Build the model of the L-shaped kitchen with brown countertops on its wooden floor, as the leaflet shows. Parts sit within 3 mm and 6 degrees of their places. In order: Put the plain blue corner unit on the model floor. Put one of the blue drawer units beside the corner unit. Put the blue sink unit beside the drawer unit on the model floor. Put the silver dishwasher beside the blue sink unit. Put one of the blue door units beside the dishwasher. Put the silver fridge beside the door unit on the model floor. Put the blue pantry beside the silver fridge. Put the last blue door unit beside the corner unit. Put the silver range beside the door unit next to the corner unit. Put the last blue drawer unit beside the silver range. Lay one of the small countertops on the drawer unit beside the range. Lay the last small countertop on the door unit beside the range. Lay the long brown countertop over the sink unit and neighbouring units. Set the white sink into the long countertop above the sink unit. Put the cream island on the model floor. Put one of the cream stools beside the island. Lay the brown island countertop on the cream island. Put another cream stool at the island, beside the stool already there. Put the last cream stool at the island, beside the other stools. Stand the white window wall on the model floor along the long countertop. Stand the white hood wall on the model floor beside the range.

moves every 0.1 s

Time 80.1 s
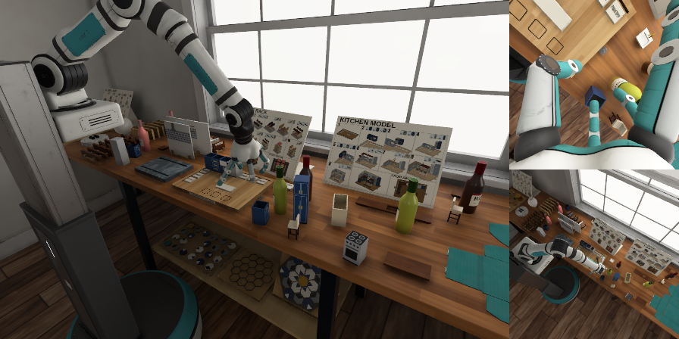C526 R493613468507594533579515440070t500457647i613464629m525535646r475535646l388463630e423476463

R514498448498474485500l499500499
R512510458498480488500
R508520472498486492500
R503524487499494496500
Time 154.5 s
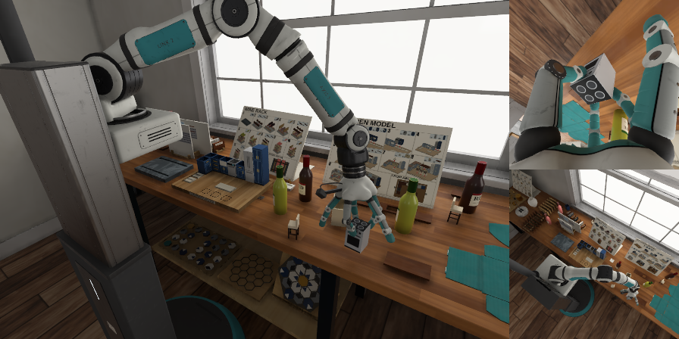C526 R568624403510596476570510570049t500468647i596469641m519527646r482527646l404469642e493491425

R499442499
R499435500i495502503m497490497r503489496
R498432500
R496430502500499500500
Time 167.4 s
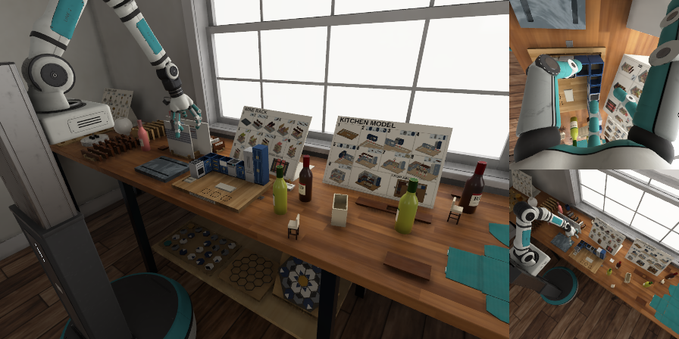C526 R420594559519597513598480503071t500457647i613463629m526535647r474535647l388464629e371447511

B494566500
B494566500
B494566500
B494565499
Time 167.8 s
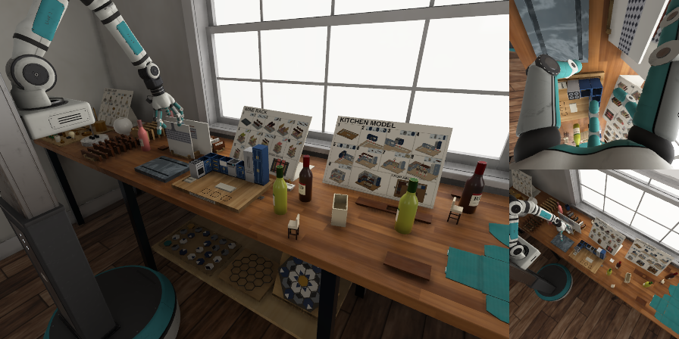C526 R395594574519597513598480503071t500457647i613463629m526535647r474535647l388464629e347447526

B495564499
B495563500
B494562500
B494559500
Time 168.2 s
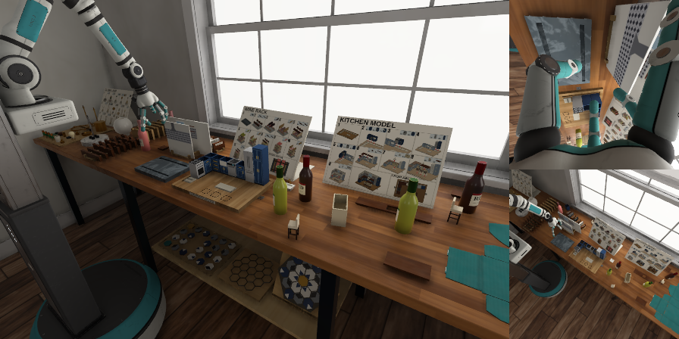C526 R372594588519597513598480503071t500457647i613463629m526535647r474535647l388464629e323447540

B495557500
B496554500
B496551500
B495547500
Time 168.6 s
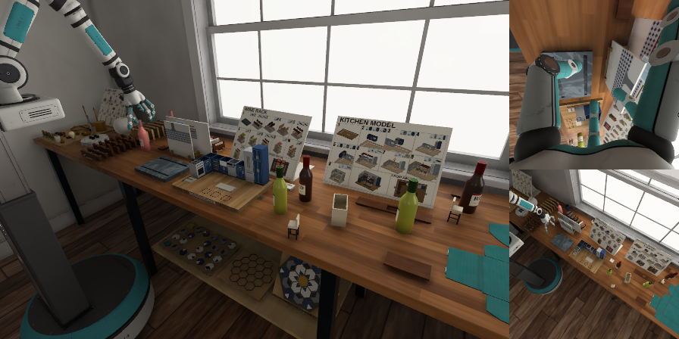C526 R352594601519597513598480503071t500457647i613463629m526535647r474535647l388464629e303447552

B496544500
B496541500
B497537500
B497532500
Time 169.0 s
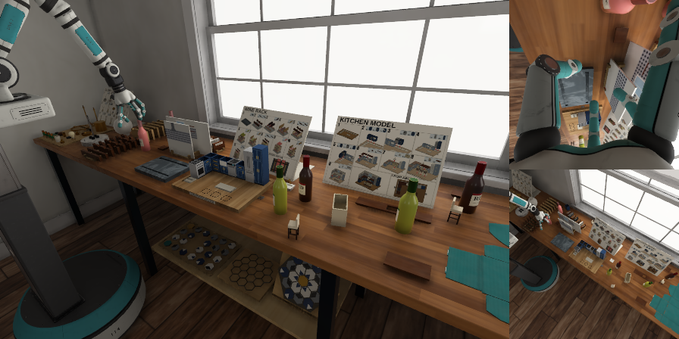C526 R337594610519597513598480503071t500457647i613463629m526535647r474535647l388464629e288447561

B498527500
B498523500
B498519500
B498514499
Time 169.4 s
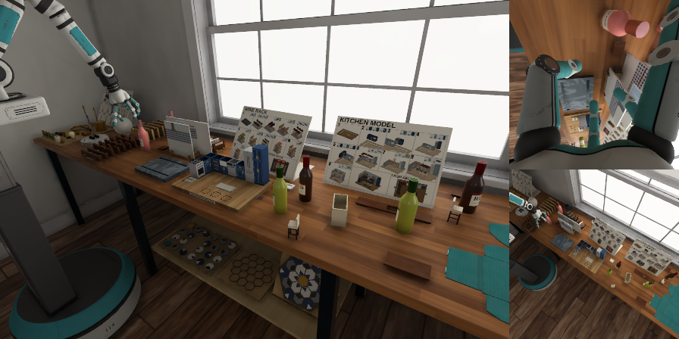C526 R328594615519597513598480503071t500457647i613463629m526535647r474535647l388464629e279447566

B499509499
hold
B503504501
B508510501
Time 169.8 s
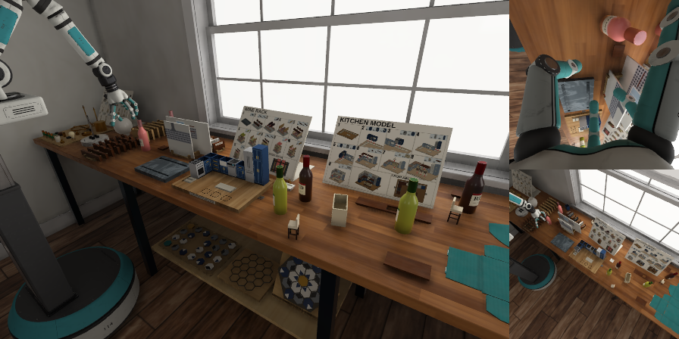C526 R326594616519597513598480503071t500457647i613463629m526535647r474535647l388464629e277447568

B515520500
B522529500
B528537500
B533543500
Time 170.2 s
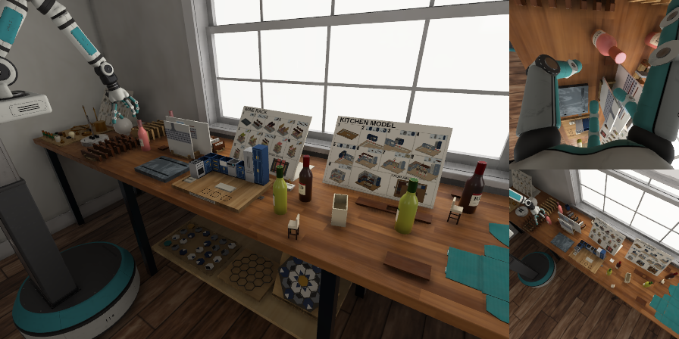C526 R322594630519597513598481503071t500457647i613463629m526535647r474535647l388464629e273447582

B536547500
B539551501
B540553501
B540553500
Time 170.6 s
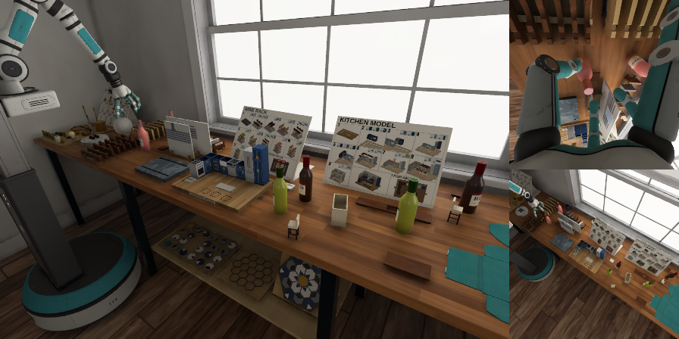C526 R314594656519597513598481503071t500457647i613463629m526535647r474535647l388464629e265447608

B539552500
B538549500
B534545501
B530539501
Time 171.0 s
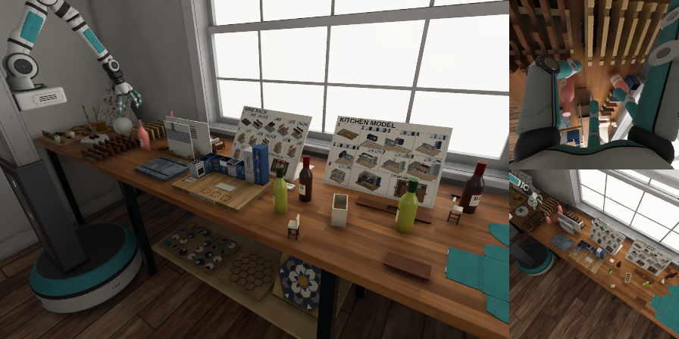C526 R306594682519597513598480504071t500457647i613463629m526535647r474535647l388464629e257447633

B524532500
B518524500
B511515500
hold
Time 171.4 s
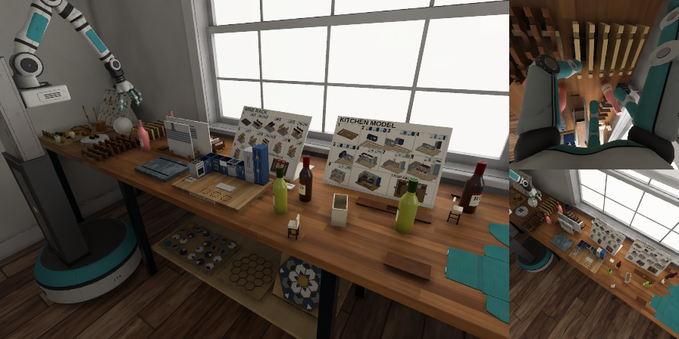C526 R302594695519597513598480504071t500457647i613463629m526535647r474535647l388464629e253447646

hold
hold
hold
hold
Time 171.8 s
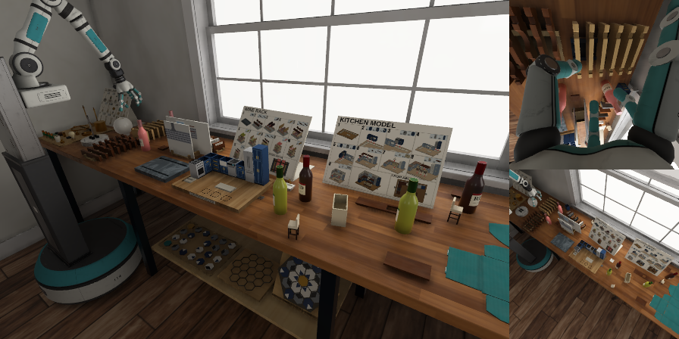C526 R302594695519597513598480503071t500457647i613463629m526535647r474535647l388464629e253447646

hold
hold
hold
R511497500501506501500
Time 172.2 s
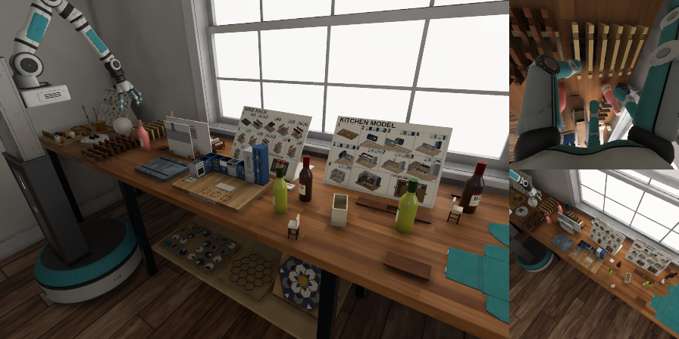C526 R302594695519597513598480504071t500457647i613463629m526535647r474535647l388464629e253447646

R523495502503513502500
R535493503505522503500
R542492503506529504500
R546491504506535506500
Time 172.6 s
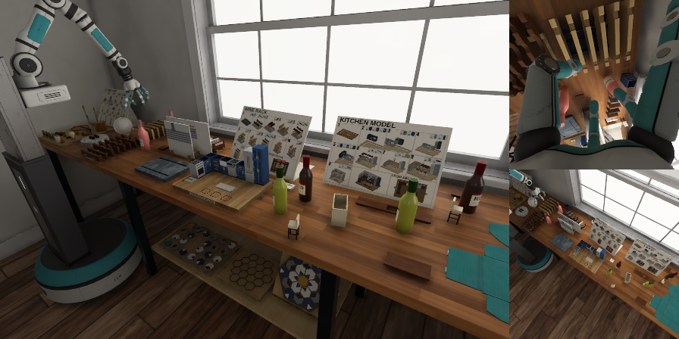C526 R316591697519597513595486473071t500457647i613463629m526535647r474535647l388464629e259449646

R547490505507539506500
R546490505508541506500
R544490504508541506500
R543491504507541506500
